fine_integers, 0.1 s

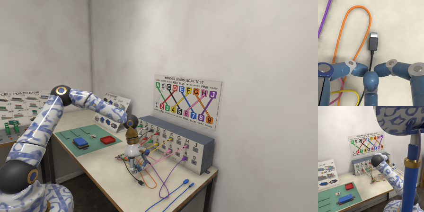R 484 -117 42, 0 -21 -98, -91 41 -9, 11, tips 0 -14 133, 12 7 132, 12 -7 107. Base. Camera 30 -677 561, 70 67 -24, 70 -71 6
48436,-11719,4216,16276,-25333,2707,1128,0,-1351,13254,1166,694,13219,1194,-700,10700,0,0,0

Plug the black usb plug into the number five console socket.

48433,-11716,4216,16277,-25333,2710,1505,0,-1352,13217,1131,680,13192,1794,-1000,9500,16,-2,-3
